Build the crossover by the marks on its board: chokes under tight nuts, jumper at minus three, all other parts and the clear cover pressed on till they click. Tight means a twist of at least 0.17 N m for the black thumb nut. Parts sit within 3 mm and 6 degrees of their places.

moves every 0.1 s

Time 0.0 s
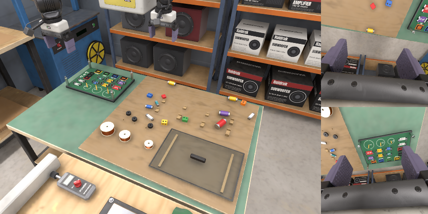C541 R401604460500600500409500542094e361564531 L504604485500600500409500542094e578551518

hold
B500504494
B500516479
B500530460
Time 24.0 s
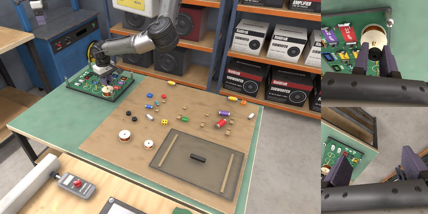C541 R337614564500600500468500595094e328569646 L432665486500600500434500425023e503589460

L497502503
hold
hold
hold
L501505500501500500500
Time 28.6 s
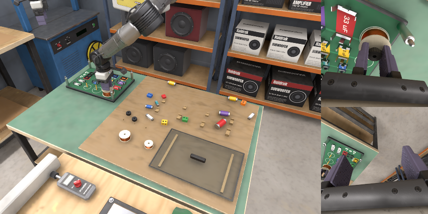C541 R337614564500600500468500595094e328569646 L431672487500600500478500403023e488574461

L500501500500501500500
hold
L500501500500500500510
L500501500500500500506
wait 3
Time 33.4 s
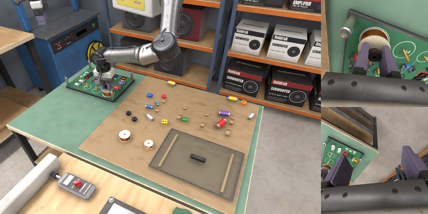C541 R337614564500600500468500595094e328569646 L431673487500600500407500537023e507605465

L501500500500559500500e493485494
L501500500500558500500
L501500500500558500500
L501500500500559500500e493486496
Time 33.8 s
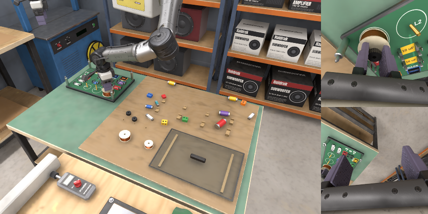C541 R337614564500600500468500595094e328570646 L431673487500600500464500593023e504600463

L501500500500559500500
L501500500500558500500
L501500500500558500500e493486497
L501500500500559500500
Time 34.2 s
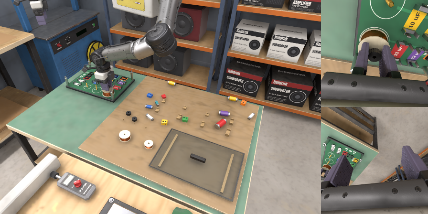C541 R337614564500600500468500595094e328570646 L431673487500600500545500590023e501594461

L501500500500559500500
L501500499500559500500
L501500499500558499500e492486498
L500500499500558499500
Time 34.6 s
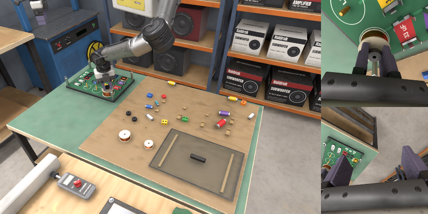C541 R337614564500600500468500595094e328569646 L431673487500600500596500527023e499589460

L500500499500558500500
L500500499499559500500e492487499
L500500499499559500500
L500500499500559500500
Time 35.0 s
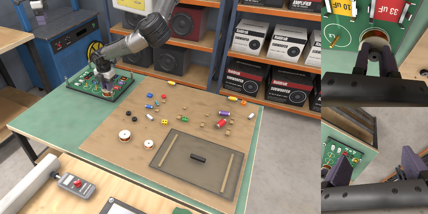C541 R337614564500600500468500595094e328569646 L431673487500600500590500456023e495584460

L500500499500559500500
L500500499500559500500e491487500
L499500500500558500500
L499500500500558500500
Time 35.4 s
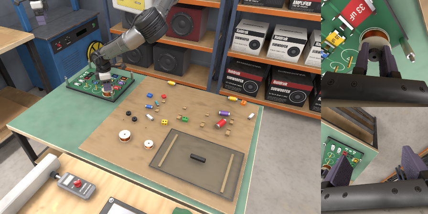C541 R337614564500600500468500595094e328570646 L431673487500600500518500402023e492579460

L499500500500555500500
L499500500500536500500e493491501
hold
hold
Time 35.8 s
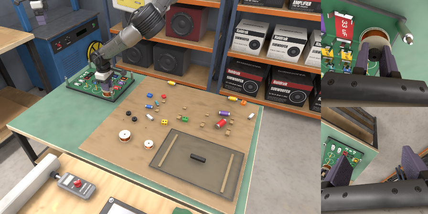C541 R337614564500600500468500595094e328569646 L431673487500600500467501406023e489576460

L499500500499500501500
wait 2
L499500500500500500510
L499500500500500500506
hold
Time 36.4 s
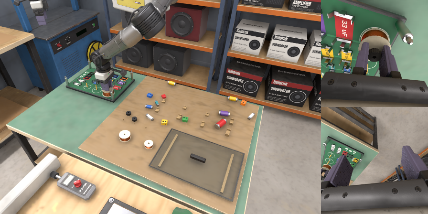C541 R337614564500600500468500595094e328569646 L431673487500600500466500406023e489576460

hold
hold
hold
L501500500500496500500
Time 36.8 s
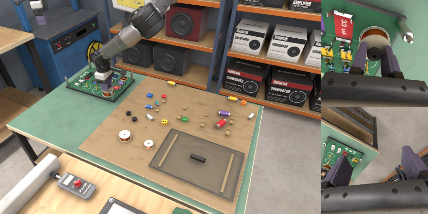C541 R337614564500600500468500595094e328569646 L431673487500600500466500406029e489576460

L501500500500477500500
L500500500500456500500
L500500500500444500500
L500500500500442500500e508509499
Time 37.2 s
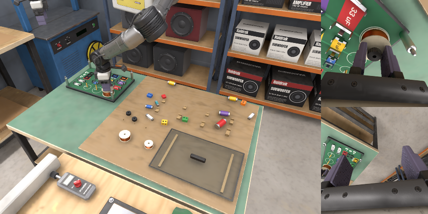C541 R337614564500600500468500595094e328569646 L431673487500600500507500400029e492580460

L500500500500441500500
L500500500500441500500
L500500500500441500500
L500500500500441500500
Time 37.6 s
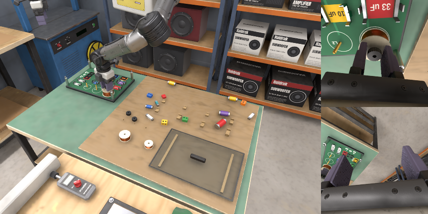C541 R337614564500600500468500595094e328570646 L431673487500600500584500446029e495584460

L500500500500441500500e506511501
L500501500500441500500
L500500500500442500500
L501500500500442500500
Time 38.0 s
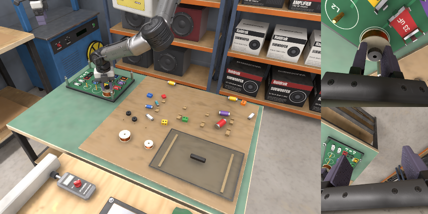C541 R337614564500600500468500595094e328569646 L431673487500600500596500527029e499589460

L501500500500441500500e506511502
L500500500500441500500
L499500500500441500500
L500501500500442500500
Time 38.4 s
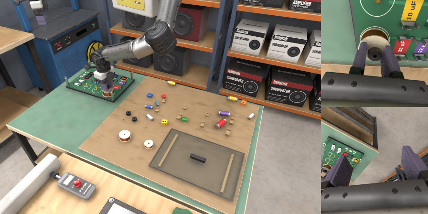C541 R337614564500600500468500595094e328569646 L431673487500600500545500589029e502594461

L500501500500441500500e505512503
L500500500500441500500
L500499500500441500500
L501500501500442500500e506513504
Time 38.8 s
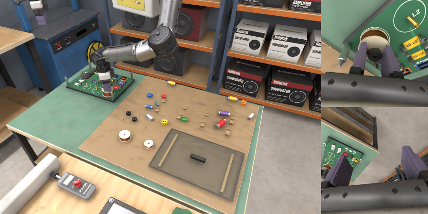C541 R337614564500600500468500595094e328569646 L431673487500600500464500593029e504600463

L500501501500442500500
L499500500500441500500
L500500500500441500500e506513505
L501500500500442500500
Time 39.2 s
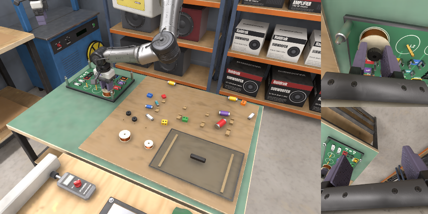C541 R337614564500600500468500595094e328569646 L431673487500600500407500536029e507605465

L500500500500442500500
L500500500500441500500e505514506
L500500500500441500500
L500500500500445500471
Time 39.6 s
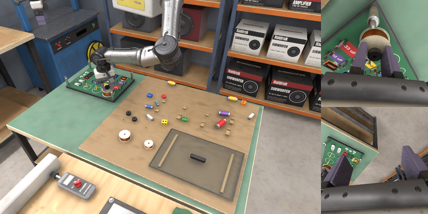C541 R337614564500600500468500595094e328569646 L431673487500600501410500455029e509611467

L500501500500464500500
hold
hold
hold
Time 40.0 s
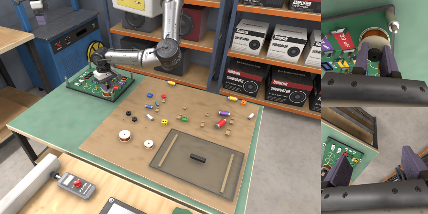C541 R337614564500600500468500595094e328569646 L431673487500600501429500430024e510614469

hold
L500499500499504500500
L500499500499523500500e497491495
L500499500500544500500
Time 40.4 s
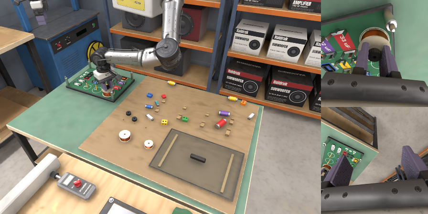C541 R337614564500600500468500595094e328570646 L431673487500600500421500439023e509613468

L500499500500556500500
L500499500500558500500e495484493
L500499500500559500500
L500499500500559500500
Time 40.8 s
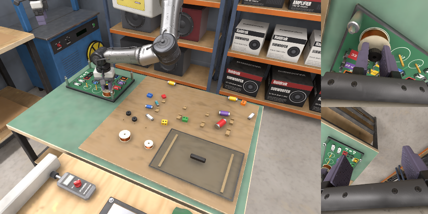C541 R337614564500600500468500595094e328569646 L431673487500600500401500515023e507607465

L500499500500558500500e495485494
L501499500500558500500
L501499500500559500500
L501499500500559500500e494485495
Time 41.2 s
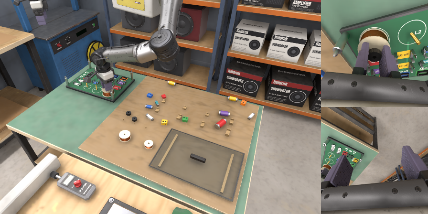C541 R337614564500600500468500595094e328569646 L431673487500600500436500577023e505601463

L501499500500558500500
L501499500500558500500
L501499500500559500500
L501499500500559499500e491486497
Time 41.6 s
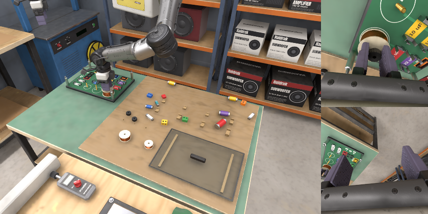C541 R337614564500600500468500595094e328569646 L431673487500600500524500597023e502596462

L501499500500559499500
L501499500500558500500
L501499500500558500500e492486498
L500499499500559500500
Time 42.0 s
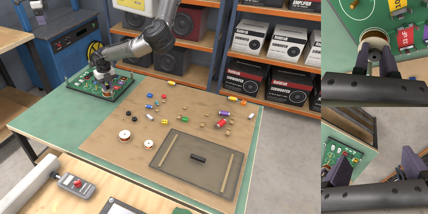C541 R337614564500600500468500595094e328569646 L431673487500600500588500548023e499591461

L500499499500559500500
L500499499500558500500
L500499499500558500500e491486499
L500499499499559500500
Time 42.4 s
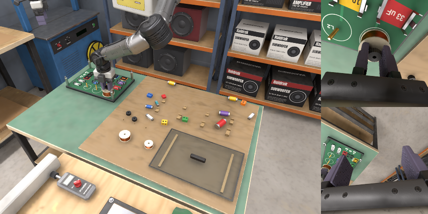C541 R337614564500600500468500595094e328569646 L431673487500600500595500467023e496586460

L500500499499559500500
L500500499500559500500
L500500500500559500500e491487500
L500500500500558500500
